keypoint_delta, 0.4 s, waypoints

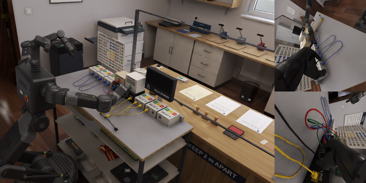R -31 1032 1732, 44 76 47, -71 -2 71, 6, tips 12 31 124, 20 60 126, 7 45 63, -10 43 56, -22 42 51. L -530 868 2100, 25 94 23, -67 0 74, 20, tips 15 -22 125, 15 -71 126, 6 -43 74, -10 -40 66, -21 -39 59. Base. Camera 1941, 4 49 87, 100 -9 0

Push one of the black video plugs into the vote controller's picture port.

R510502507496498510505498501t506524491i499476490m500500501r500500500l500500500 L500500500498500503504500496t500500500i500501500m500500500r500500500l501500499 B500500500
